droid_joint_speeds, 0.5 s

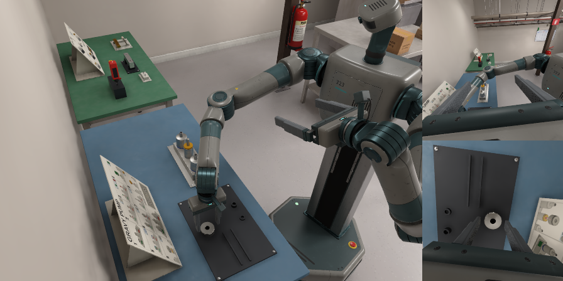R joints 79 18 -93 62 -97 79 -28, 741 -133 52, 0 0 -100, 96 -29 0, 70. L joints 74 24 -24 95 -60 88 -20, 547 39 577, -24 -92 -31, -97 22 9, 128. Torso joints 800. Base. Camera 1185 405 1076, -50 -57 -65, -75 66 -1

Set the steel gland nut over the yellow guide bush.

[-0.02, 0.00, 0.00, -0.02, -0.01, -0.02, -0.02, 0.46, 0.00, 0.00, 0.00, 0.00, 0.00, 0.00, 0.00, 0.00, 0.000, 0.000, 0.000, 0.000]
